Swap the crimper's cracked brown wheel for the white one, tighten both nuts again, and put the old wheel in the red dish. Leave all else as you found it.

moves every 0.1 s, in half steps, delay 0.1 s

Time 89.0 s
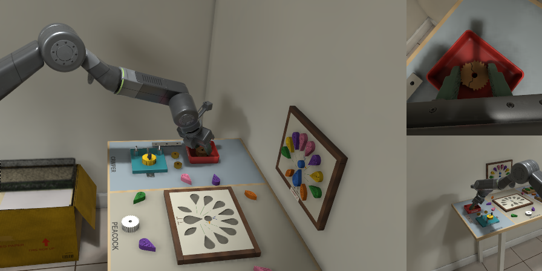C528 R520664529533582547582500443041e422570477

R498500499500500500512
hold
hold
hold
hold
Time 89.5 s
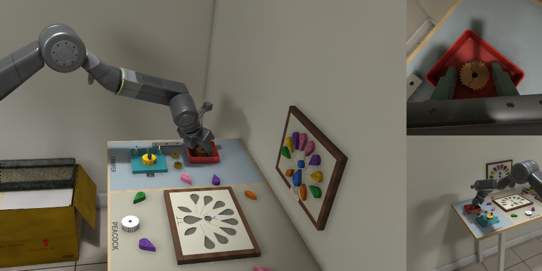C528 R520665529532582547582500443053e423570477

hold
R497474497500500500507
R497454497
R497442497
R495444490
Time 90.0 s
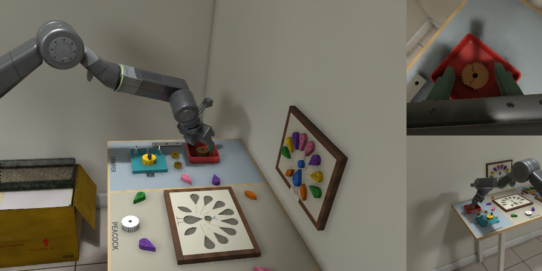C528 R519660529532582547582500443060e421567477

R480456459500504500500
R465470429500510500500
R456484411499512502500
R451494406499512502500
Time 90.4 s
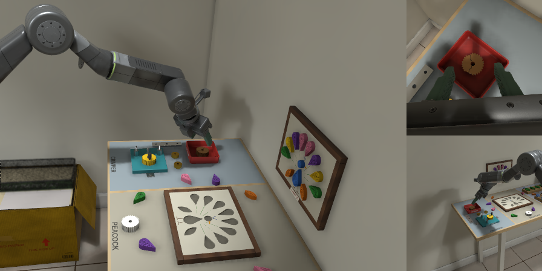C528 R516651520534582546580500440060e417556472

R451500401499512502500
R449498401499512502500
R449498401498512499500
R451498401498512499500
